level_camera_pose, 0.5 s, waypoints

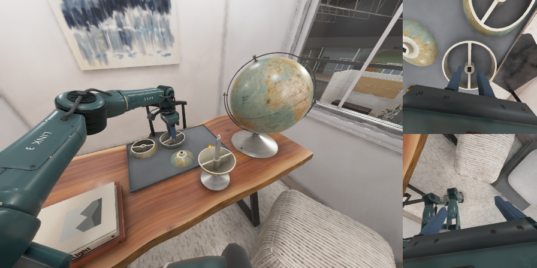R 414 190 78, 0 100 0, 98 0 -21, 110. L -149 391 555, 1 100 0, -57 1 82, 34. Base. Head 12 35. Camera 1201, 0 57 82, 100 0 0
R604548269500600500598500479110 L463598389501600500443501582034 B500500500 E500500

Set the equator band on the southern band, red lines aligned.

L463602389
